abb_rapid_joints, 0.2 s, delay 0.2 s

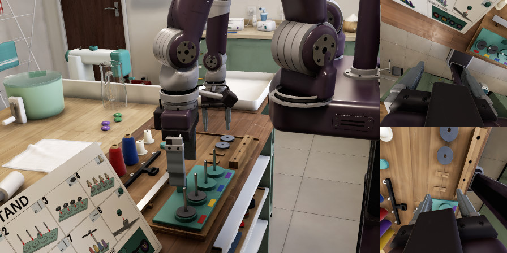R joints -6 32 42 100 4 7 72, 366 -152 128, -1 1 -100, -94 -35 1, 62. L joints 51 7 29 118 1 26 -41, 244 412 283, 0 -1 -100, 18 -98 1, 94. Torso joints 908. Base. Camera -40 1059 650, 35 -86 -38, -93 -36 -4
T_ROB_R: MoveAbsJ [-6.5,31.9,41.8,100.3,4.3,6.5,71.7], vmax, fine, tool0;
T_ROB_R: g_MoveTo 61.9;
T_ROB_L: MoveAbsJ [50.8,7.2,29.0,118.4,0.9,25.7,-41.3], vmax, fine, tool0;
T_ROB_L: g_MoveTo 94.0;
Set_torso [908.3];
Set_base [0.0,0.0,0.0];

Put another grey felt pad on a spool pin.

T_ROB_R: MoveAbsJ [7.8,38.2,41.3,95.6,-2.0,5.4,63.7], vmax, fine, tool0;
T_ROB_L: MoveAbsJ [50.8,7.3,29.0,118.4,0.7,25.7,-41.1], vmax, fine, tool0;
Set_base [-0.1,0.0,0.0];
